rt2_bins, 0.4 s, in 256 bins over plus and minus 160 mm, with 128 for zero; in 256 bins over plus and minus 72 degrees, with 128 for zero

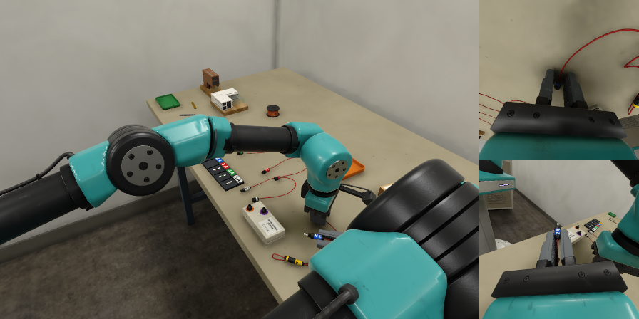R 590 -298 96, -23 97 0, 84 20 50, 9. L 723 -249 21, 12 0 -99, -99 -2 -12, 21. Camera 165 -393 600, 67 45 -59, 54 -84 -4

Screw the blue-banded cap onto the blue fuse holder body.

0 128 128 128 128 128 128 255 128 128 123 128 128 127 198
